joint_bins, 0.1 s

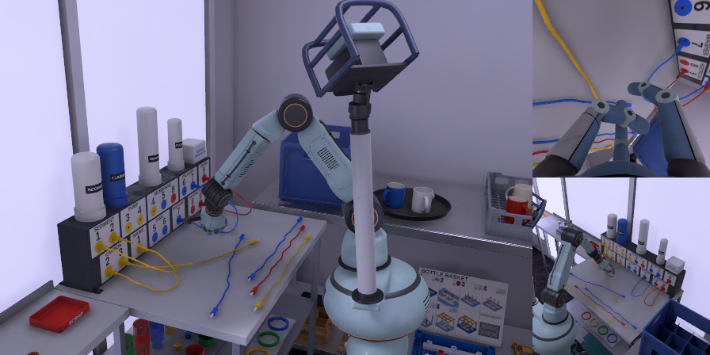R joints -19 23 114 -61 43 144, 493 25 95, 34 -48 -81, 15 -82 55, 29, tips 0 28 103, 17 10 146, -17 10 146. Torso joints 286. Base. Camera -283 1545 889, 33 -88 -33, -93 -36 2

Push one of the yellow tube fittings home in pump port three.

138 129 128 144 133 126 50 128 128 128 128 128 128 128 128 128 128 128 128 128
